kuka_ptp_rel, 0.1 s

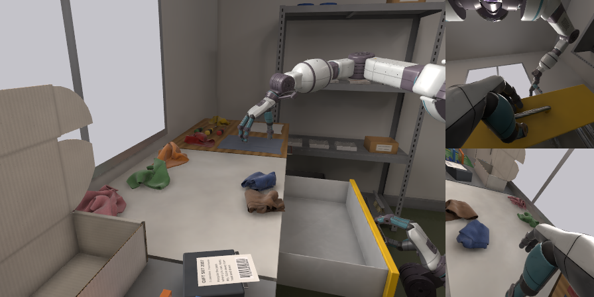R joints 139 63 -114 106 90 -43 9, 762 -280 942, 0 0 -100, 82 57 0, 100, tips 21 -2 154, 30 118 155, 6 118 155. L joints 4 37 -55 119 -139 -54 141, 309 -25 718, 84 -49 -23, -27 0 -96, 37, tips 21 -30 153, 30 -87 154, 6 -86 154. Torso joints 374. Base. Camera 643 896 1273, 21 -93 -31, -97 -23 1

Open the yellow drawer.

R: GRIP(100.1)
L: PTP_REL {A1 -0.39, A2 0.29, A3 -0.27, A4 0.07, A5 -0.28, A6 -0.53, A7 -0.09}
L: GRIP(38.6)
